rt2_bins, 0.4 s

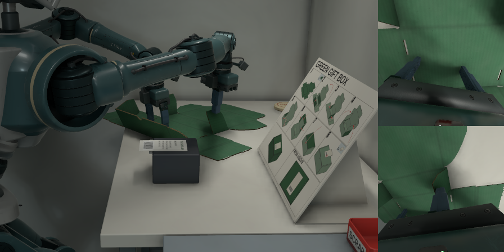R 614 -96 72, 0 10 -100, 2 -100 -10, 0. L 498 42 16, 11 -3 -99, -26 -97 0, 97. Base. Camera -475 -1098 487, 66 68 -30, 72 -69 2

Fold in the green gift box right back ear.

0 128 151 94 152 128 128 255 128 128 128 128 128 128 29 128 128 128
